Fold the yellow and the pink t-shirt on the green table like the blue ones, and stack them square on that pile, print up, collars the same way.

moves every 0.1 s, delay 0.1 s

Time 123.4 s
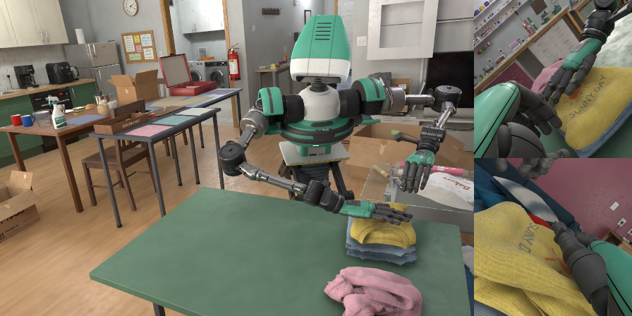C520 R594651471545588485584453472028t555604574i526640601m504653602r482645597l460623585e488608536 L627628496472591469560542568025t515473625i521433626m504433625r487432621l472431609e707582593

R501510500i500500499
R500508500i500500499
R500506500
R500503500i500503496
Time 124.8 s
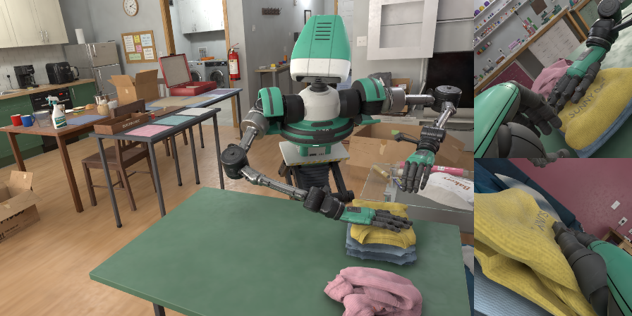C520 R594656471545588485584453472029t555604574i527641600m504653602r482645597l460623585e489610537 L627628496472591469560542568025t515473625i521433626m504433625r487432621l472431609e707582593

R500503500
R500505501i500505494
R500505501t501500499i501506492
R500505500i501506492
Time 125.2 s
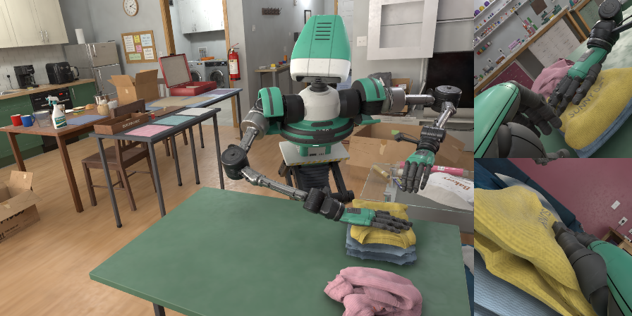C520 R594657471545588485584453472029t555604574i526641600m504653602r482645597l460623585e490611537 L627628496472591469560542568025t515473625i521433626m504433625r487432621l472431609e707582593

Ri501501497
Ri500501496
Rt500500501i500501496
Rt499500501i500503493
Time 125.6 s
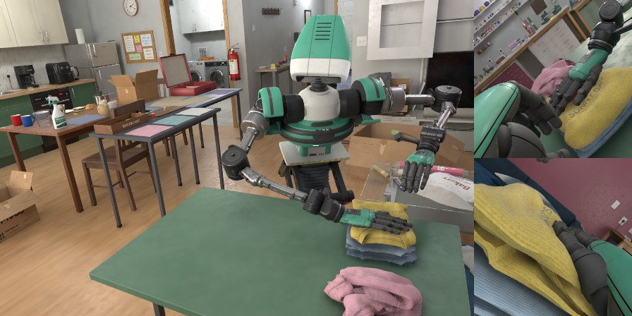C520 R594658471545588485584453472029t556604573i527643597m504654602r482645597l460623585e490612537 L627628496472591469560542568025t515473625i521433626m504433625r487432621l472431609e707582593

Rt498500501i500502496
Rt497500500i500499502
Rt498500500
Ri500498505
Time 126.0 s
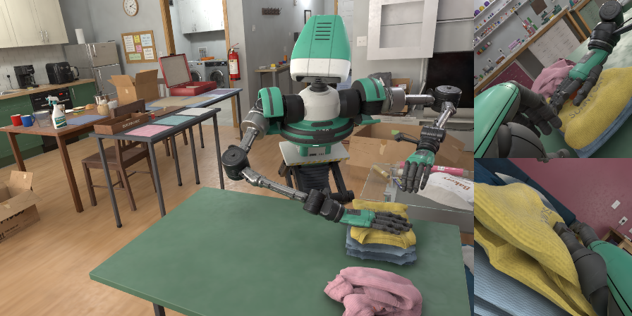C520 R594658471545588485584453472029t553604574i527644595m504654602r482645597l460623585e490612537 L627628496472591469560542568025t515473625i521433626m504433625r487432621l472431609e707582593

Rt497501501i500498503
Rt496501501i500500501
Rt498501500
Rt501500500
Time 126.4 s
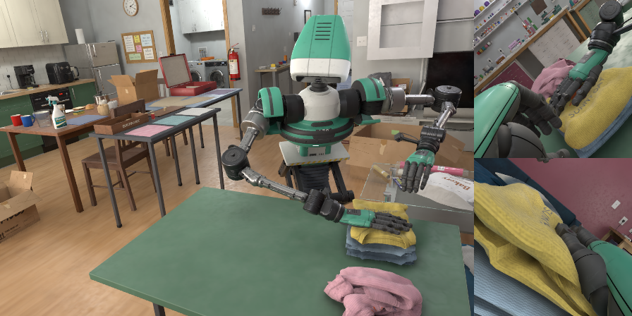C520 R594658471545588485584453472029t552605574i527644597m504654602r482645597l460623585e490612537 L627628496472591469560542568025t515473625i521433626m504433625r487432621l472431609e707582593

Rt501500500
hold
R500501500
R500502500
R500503500
R501503500
hold
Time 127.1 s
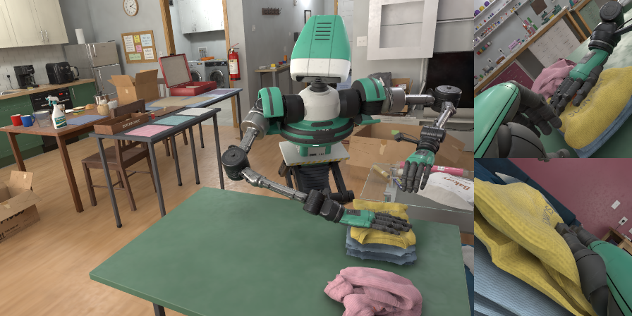C520 R594659471545588485584453472029t552605574i527644597m504654602r482645597l460623585e490612538 L627628496472591469560542568025t515473625i521433626m504433625r487432621l472431609e707582593

R500502500
hold
Rm501499500
Rr500499501
Ri500499501
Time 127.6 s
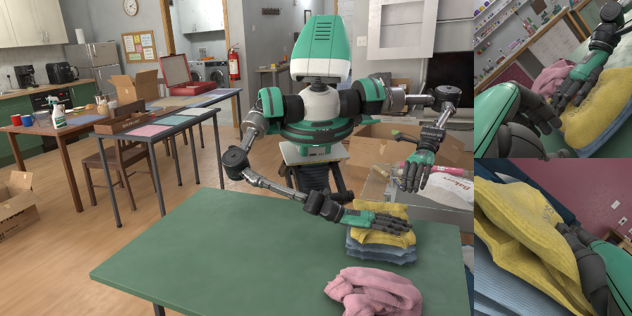C520 R594659471545588485583453472028t552605574i527644597m504653602r482645597l460623585e490612538 L627628496472591469560542568025t515473625i521433626m504433625r487432621l472431609e707582593

hold
Rt500499500
Rm500500501
hold
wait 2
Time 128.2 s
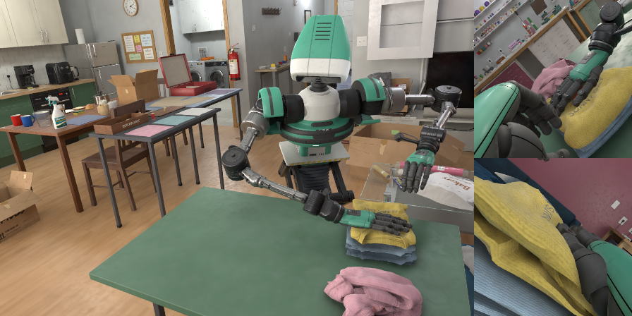C520 R594659471545588485583453472029t551605574i527643597m505654602r482645597l460623585e490612537 L627628496472591469560542568025t515473625i521433626m504433625r487432621l472431609e707582593

Ri500499500m500499501
hold
Rm500499501
R500498501e498495498
R500491501i500499501
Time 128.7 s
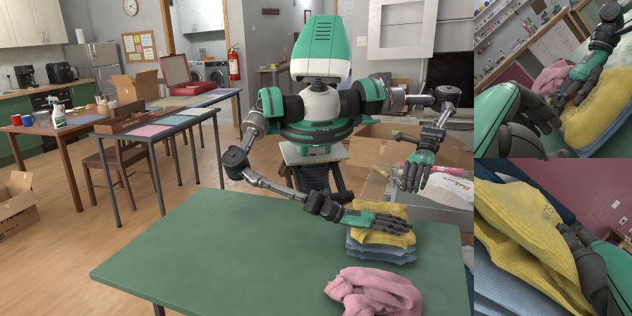C520 R594659471545588485584453472028t551605574i527643596m504653602r482645597l460623585e490611537 L627628496472591469560542568025t515473625i521433626m504433625r487432621l472431609e707582593

R500483501i500499502
R500476500i500500501
R500474500t503500500m500501499
R499476500t504500500i500501499
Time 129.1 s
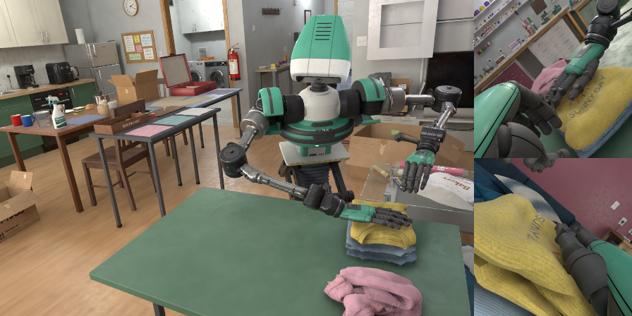C520 R594651471545588485584453472028t552604574i527642598m504653603r482644598l460623585e488606536 L627628496472591469560542568025t515473625i521433626m504433625r487432621l472431609e707582593

R494479500
R485481500
R478482500e483490507
R474485501t501500500e482491509
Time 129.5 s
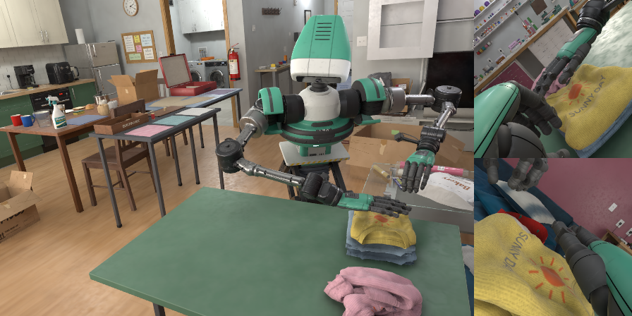C520 R590642471545588485584453472029t556604574i527643597m504654602r482644598l460623585e482602537 L627628496472591469560542568025t515473625i521433626m504433625r487432621l472431609e707582593

R474488501
R475491501r500500499
R476493501500500501500
R475494502
